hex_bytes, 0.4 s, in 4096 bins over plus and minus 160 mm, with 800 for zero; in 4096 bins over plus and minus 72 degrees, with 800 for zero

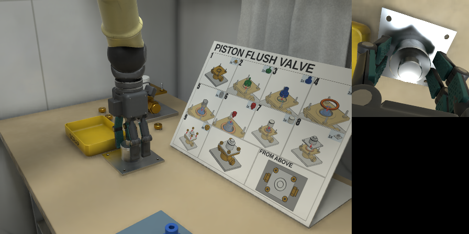R -109 400 783, 0 100 0, 57 0 -82, 68. Camera 437, 0 38 92, 100 0 0

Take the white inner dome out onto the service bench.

8037FD6B0800800800656
